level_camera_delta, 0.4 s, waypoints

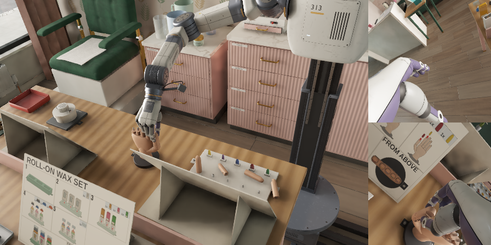R -168 766 886, -1 100 -2, -35 -2 -94, 7, tips 16 31 124, 16 61 126, 7 45 63, -10 43 56, -22 42 50. L 508 482 656, 0 100 0, 17 0 99, 96, tips 15 12 123, 21 -106 124, 4 -106 125, -13 -107 122, -28 -104 102. Base. Camera 913, -5 62 78, 100 8 0

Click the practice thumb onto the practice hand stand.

R499516500501500500493t501518494i502482494m500499500r500499500l500500500 L498501499500501501500 B500501500
